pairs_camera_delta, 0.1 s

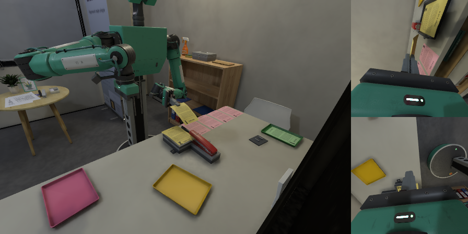R -183 -18 618, -4 87 49, -64 -40 66, 0. L 12 -67 912, 63 53 -57, -14 79 59, 2. Base. Camera 1361, 4 -87 -49

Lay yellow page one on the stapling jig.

R: position x=+0 y=+0 z=+0 grip=+1 | L: position x=-51 y=+13 z=-27 rotation rx=-0.1 ry=+0.2 rz=+0.2 grip=-2 | base forward=+0 left=+0 turn_left=+0.0
